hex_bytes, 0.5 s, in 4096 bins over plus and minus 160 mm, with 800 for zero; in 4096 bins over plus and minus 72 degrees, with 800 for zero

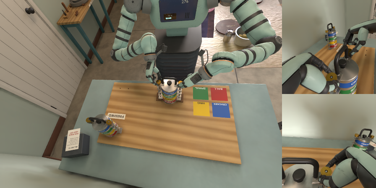R -23 594 395, 45 82 -35, -62 1 -78, 8, tips 14 25 104, 13 55 105, 5 37 56. L 89 594 374, -39 82 41, 72 0 69, 7, tips 15 -26 104, 14 -55 105, 6 -37 55. Base. Camera 775, -17 86 48, 98 19 0

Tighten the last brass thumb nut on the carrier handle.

7FB7FF807A287F74E8D607EA6FD84F7D791984D80080082080B81D822A168004F2DAC7F191985D7E86CA86A8007FF821800800800
